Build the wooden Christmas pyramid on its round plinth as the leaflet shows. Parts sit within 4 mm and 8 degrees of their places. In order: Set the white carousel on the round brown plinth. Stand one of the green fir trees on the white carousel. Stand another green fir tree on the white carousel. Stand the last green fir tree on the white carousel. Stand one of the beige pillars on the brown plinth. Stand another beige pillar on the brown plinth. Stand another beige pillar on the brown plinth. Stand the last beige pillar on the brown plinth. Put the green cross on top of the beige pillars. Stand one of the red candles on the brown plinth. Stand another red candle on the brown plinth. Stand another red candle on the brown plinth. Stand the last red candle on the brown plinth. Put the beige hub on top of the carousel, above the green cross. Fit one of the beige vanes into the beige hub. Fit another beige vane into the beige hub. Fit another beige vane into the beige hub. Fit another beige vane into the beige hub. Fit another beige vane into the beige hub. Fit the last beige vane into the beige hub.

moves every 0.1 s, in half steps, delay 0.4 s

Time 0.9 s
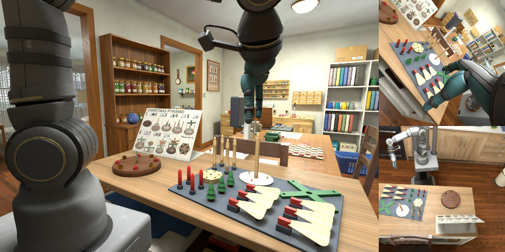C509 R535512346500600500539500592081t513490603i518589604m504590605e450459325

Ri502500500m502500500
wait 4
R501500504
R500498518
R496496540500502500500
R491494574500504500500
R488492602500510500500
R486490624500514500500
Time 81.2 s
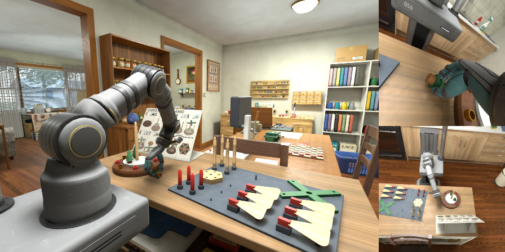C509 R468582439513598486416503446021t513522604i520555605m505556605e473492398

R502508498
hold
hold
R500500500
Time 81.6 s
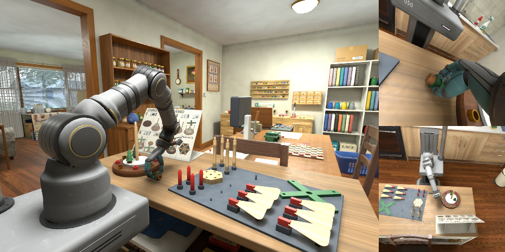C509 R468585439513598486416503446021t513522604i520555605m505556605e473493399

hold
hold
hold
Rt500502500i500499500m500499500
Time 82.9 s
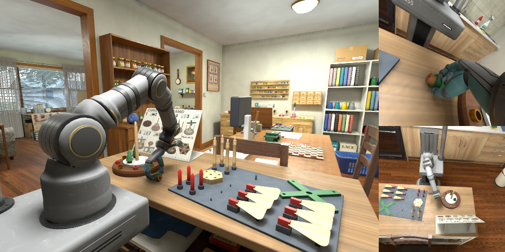C509 R468585439513598486416503446026t513520604i520557605m505558606e473494399

hold
hold
hold
hold
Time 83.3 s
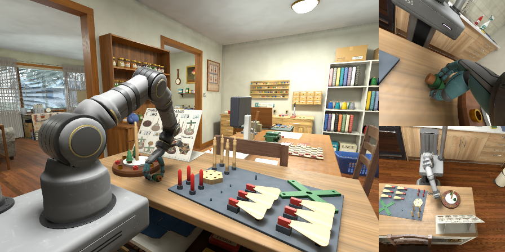C509 R468585439513598486416503446041t513512604i520566605m505566606e473494399

R502484498
R503470496
R503464495497502495500
R504470493494504489500
R504480493493508484500
R504486493492512480500
R504488491489516473500
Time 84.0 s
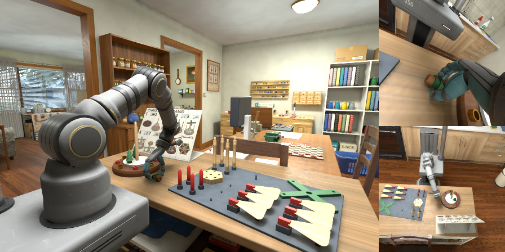C509 R468582439513598486416503446042t513512604i520566605m505566606e473492398

R507490487488518467500
R507492485487520461500
R507492483490522459500t500501500i500499500
R507490485490524459500
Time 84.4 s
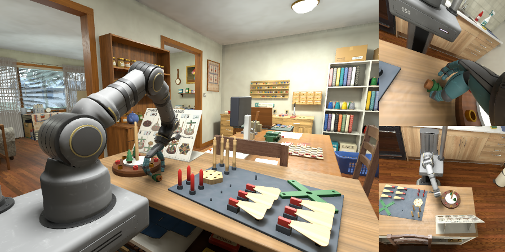C509 R469579437521596481414509450042t513512604i520566605m505566606e470489398

R507490485492524460500
R507490487494524458500
R507490487496524458500
R507488487498524459500
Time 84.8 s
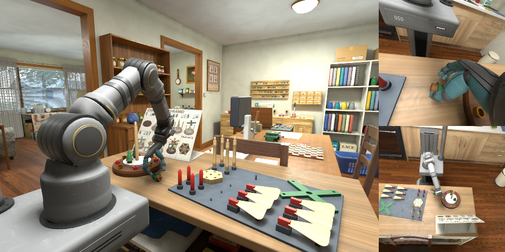C509 R471577434541586470412528461041t513513604i520566605m505566606e465486398

R506486489500526459500m500499500
R506486489502526460500
R506486491504526458500
R506486491506524458500
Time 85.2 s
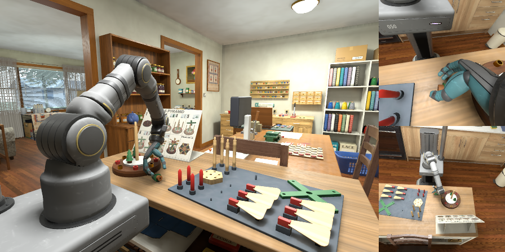C509 R472575432554575461416545470040t513513604i520566605m505566606e460483398

R505486493508524459500
R505486495510524461500
R505486495512526462500
R505486495514526462500
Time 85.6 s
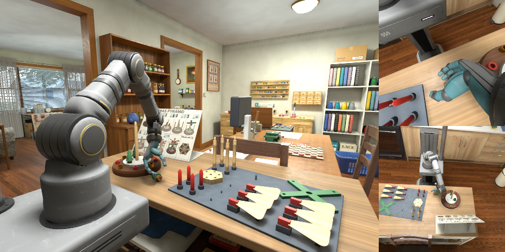C509 R473573430564561453426565483040t513513604i520566605m505566606e455481397

R503486495518526463500
R503486496518524463500
R502486498520524463500
R502488498521524465500
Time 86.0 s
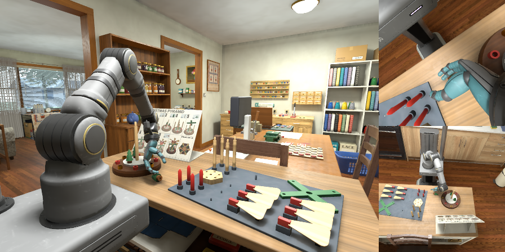C509 R474570429569548446442581497040t513513604i520566605m505565606e451479396

R502486498523524466500
R502486500525524468500
R502486500527524469500
R502488502529524469500
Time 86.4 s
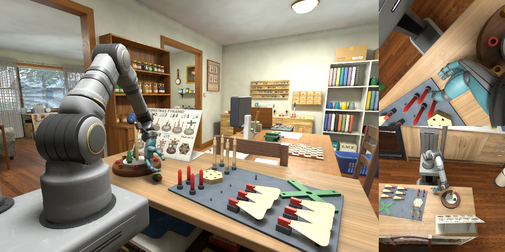C509 R474567428570537440464592516040t513513604i520566605m505565606e446476394

R499488504531524469500
R499488504532522472500
R499488506534522474500
R499488504534522474500
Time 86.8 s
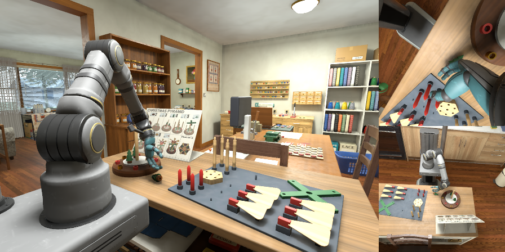C509 R474565428568534435486593533040t513513604i520566605m505565606e442474392

R498488508535522476500
R498488508537520477500
R498488510539520479500
R498488510538520481500
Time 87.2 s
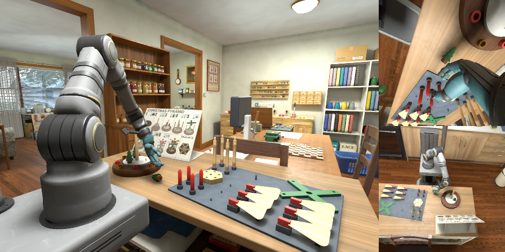C509 R474563429565536433506586551040t513513604i520566605m505565606e439472389

R496488509540520483500
R496488511542520484500
R496488511542518486500
R495488513543518488500
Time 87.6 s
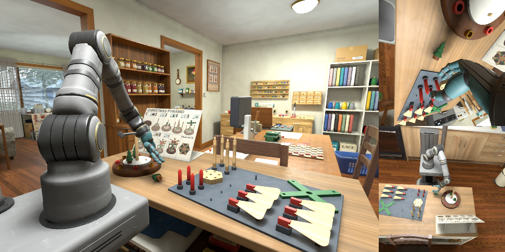C509 R473561430562541433522573565040t513513604i520566605m505565606e436470386

R493488513543516490500
R493488513545516491500
R491488515544516492500
R491488515546516495500
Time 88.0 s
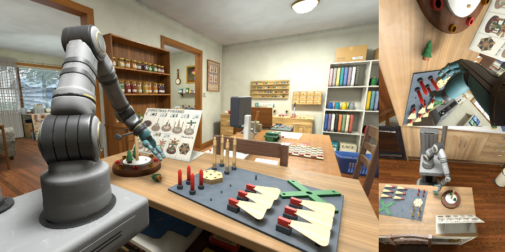C509 R472560433559551437536553577040t513513604i520566605m505565606e434468383

R489488514545516499500
R489492514547514501500
R489500512545512501500
R492528511535510501500e478508506
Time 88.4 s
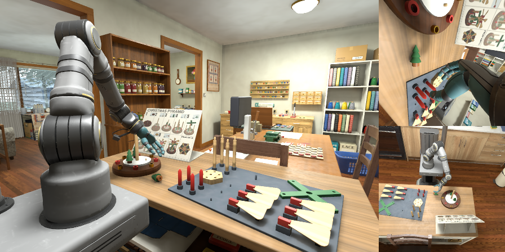C509 R470558436556564448548526584040t513513604i520566605m505565606e433466379

R494556509522506500500
R497564505
R500556502
R502536500
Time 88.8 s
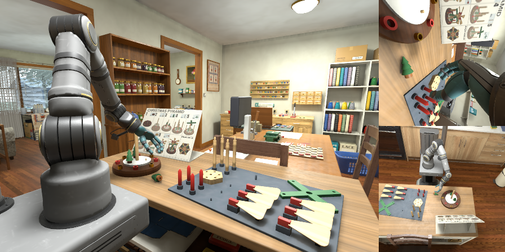C509 R468559438553576462554505584040t513513604i520566605m505565606e432465376

R502522498
R502512500
R502506500
R502504500
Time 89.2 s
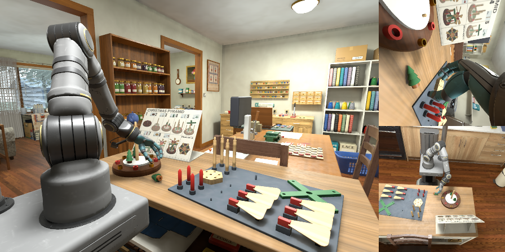C509 R468568439552578465555501583040t513513604i520566605m505565606e427470382

hold
hold
hold
hold
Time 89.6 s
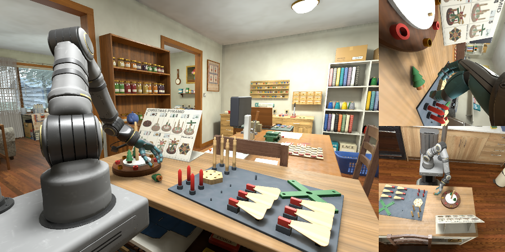C509 R468570439552578465555501584040t513513604i520566605m505565606e427470383

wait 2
R504510499
R505524497
R505544497
R504558499
R502560500
R502554500
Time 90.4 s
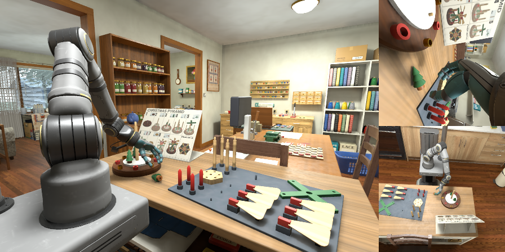C509 R468571439552578465555501584040t513513604i520566605m505565606e426471384

R502542500502500502500
R502530500
R502518500
hold
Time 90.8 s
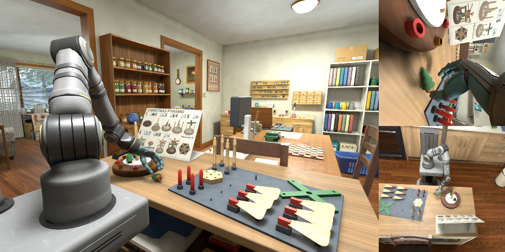C509 R468581439552578465555501583040t513513604i520566605m505565606e423477390

hold
hold
Rt500503500i500497500m500497500
Rt500505500i500495500m500494500
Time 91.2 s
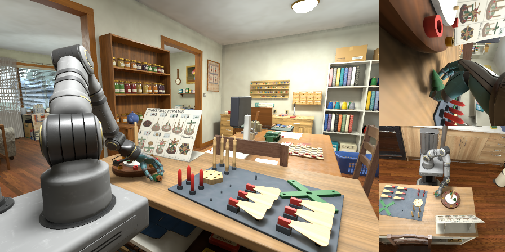C509 R468585439552578465555501583040t513513604i520566605m505565606e421480393

hold
Rt500504500i500495500m500494500
Rt500504500i500496500m500494500
Rt500504500i500496500m500494500
Rt500504500i500496500m500494499
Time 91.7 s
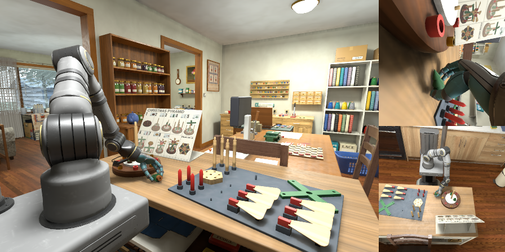C509 R468586439551578465555501583031t513517604i520561605m505560606e421480393

Rt500504500i500496500m500494499
Rt500499500i500496500m500499500
Ri500496500
Ri500495500
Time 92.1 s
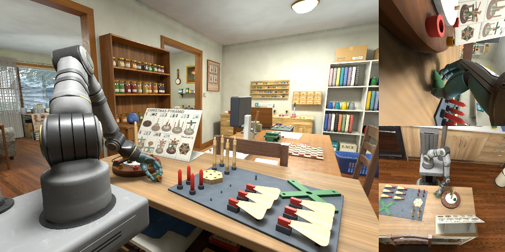C509 R468586439551578465555501583023t513520605i520557605m505554606e421480393

Rt500502500i500499500m500499500
Rt500507499m500497499
Rt500508499
Ri499498500m500497499
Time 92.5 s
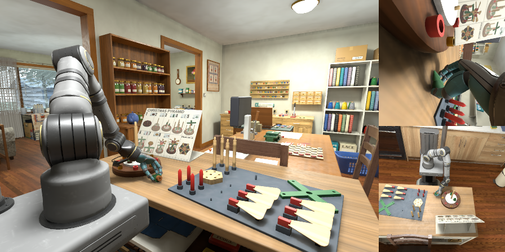C509 R468585439551578465555501583022t513519605i521552606m505553606e421480393

Rt500505499i499497499
hold
hold
R502484498
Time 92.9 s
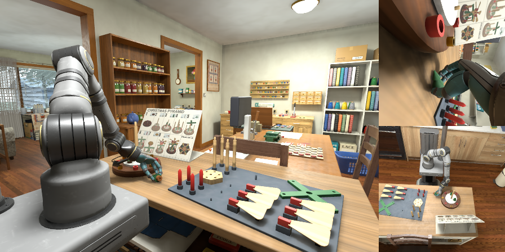C509 R468585439551578465555501583020t513521605i520554606m505553606e421480393

R502466500
R498442508503498505500
R493424517506496509500
R489416526515492519500
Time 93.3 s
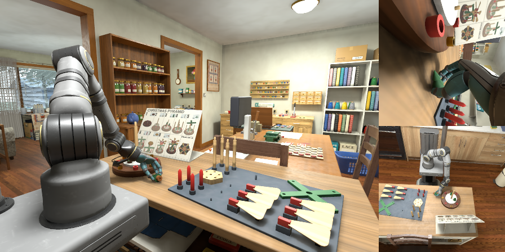C509 R468585439552578465555501583020t513520605i520553605m505553606e421479392

R488416530521486529500
R488424532524484533500
R488430532525482538500
R488434532525482538500
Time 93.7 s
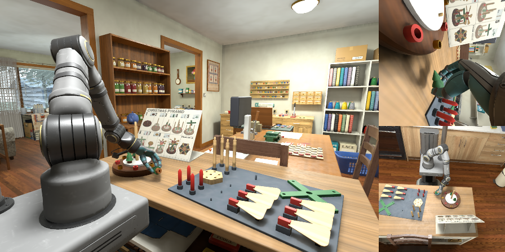C509 R467574441548582469553501585020t513520605i520553605m505553606e426472385

R488438532523482539500
R488440532523482539500
R487442534523484539500
R489442533521484539500
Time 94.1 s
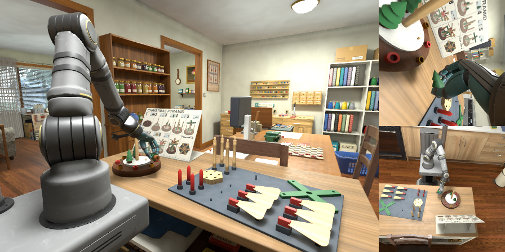C509 R464562447532594486545498589020t513520605i520553605m505553606e435464373

R489444533519484536500
R492448531518484534500
R492454529516486532500
R493456527514488531500
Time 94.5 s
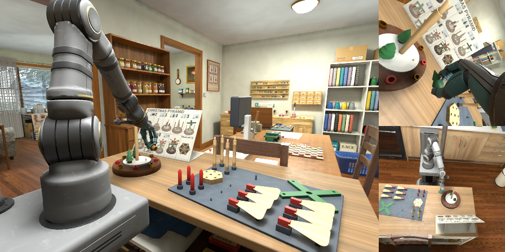C509 R460553453511599501536495593020t513520605i520553605m505553606e441461365

R490454531516486534500
R485450536517484538500
R481450543518482542500
R480454549518480544500e527508528
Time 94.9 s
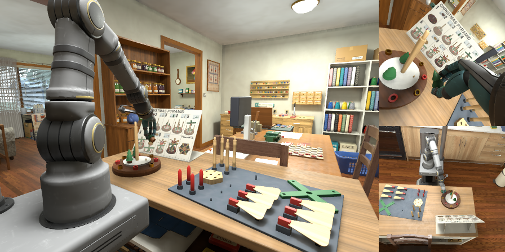C509 R458544459491599510530493595020t513520605i520553605m505553606e445460362

R480476551518480544500t500507499m500497499
R482500549516482544500
R486532540516482544500
R492554529513482545500m500496499
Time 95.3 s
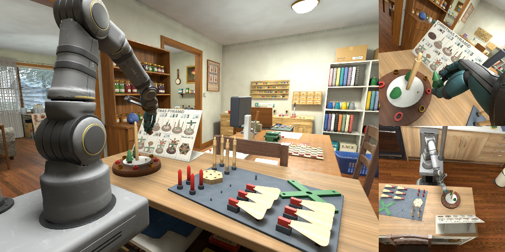C509 R455536466468593517523490597020t513520605i520553605m505553606e447461365

R499568516513484545500
R504574509513484545500t501506499m500497499
R505578503511484545500t501505499
R505580503509482545500
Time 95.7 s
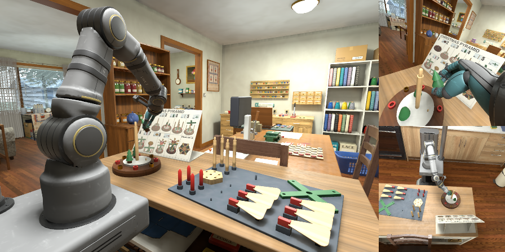C509 R451539473444580520515486598020t513521605i520553605m505553606e455465375

R504586501508484540500t500505499
R504590501507486536500
R502580498506492524500
R502560498501494515500
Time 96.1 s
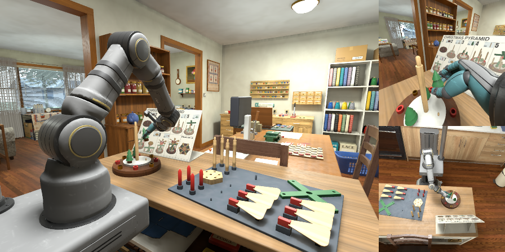C509 R451553474421558518509482598020t513520605i520553605m505552606e467476386

R500538498
R500522498
R500512500
R500506500
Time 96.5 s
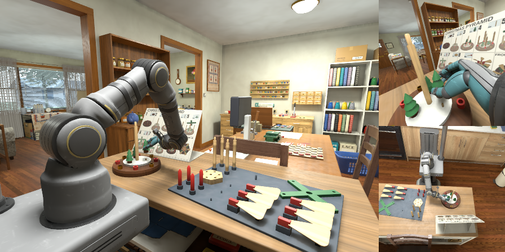C509 R451564474413547515506480598020t513520605i520553605m505552606e476490394

hold
hold
hold
R502500498
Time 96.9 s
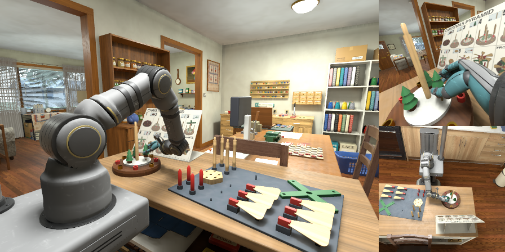C509 R451568474412546514506481598020t513520605i520553605m505552606e477493396

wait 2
R500500500502502498500
R500504500505504497500
R500506500505504495500
R500508500505502497500
R500510500
R500510500
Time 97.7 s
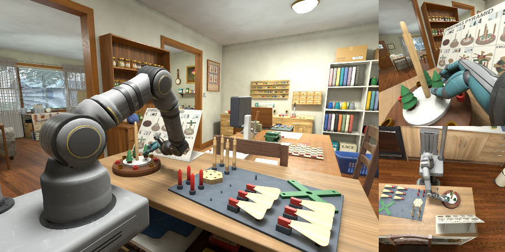C509 R451568474413546515506480598020t513520605i520553605m505552606e477493396

R502510500
R502510498
R500512498
R500510498
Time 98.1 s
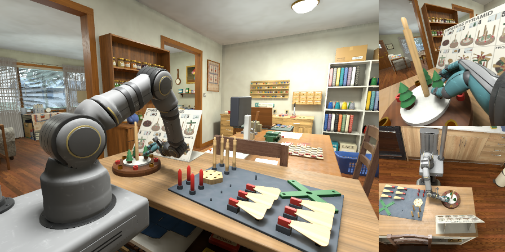C509 R451570474414547517507478597020t513520605i520553605m505552606e478494396

R500508500
hold
hold
hold
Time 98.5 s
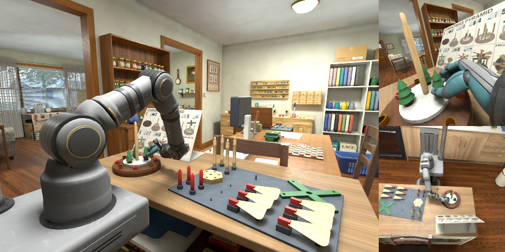C509 R451572474414547517507478597020t513520605i520553605m505552606e478495397

Rt499503500i500499500m500499500
Rt499500500i500499500m500499500
Rt500499500i500501500m500501500
Rt500498500i500502500m500502500
Rt500498500i500503500m500503500
Rt500497500i500503500m500503500
Rt500493500i500508500m500510500
